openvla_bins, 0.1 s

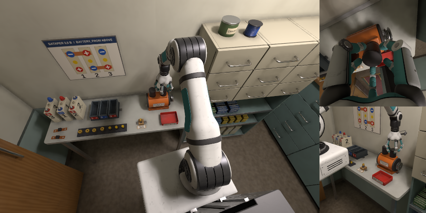R 28 -131 1041, 0 57 82, 38 76 -53, 62, tips 0 -39 147, 37 -12 147, 23 31 147, -23 31 147, -37 -12 147. Camera 1777, 0 -57 -82

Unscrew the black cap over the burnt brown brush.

128 128 128 128 127 127 97 128 130 129 127 128 128 127 127 128 129 127 128 130 129 128
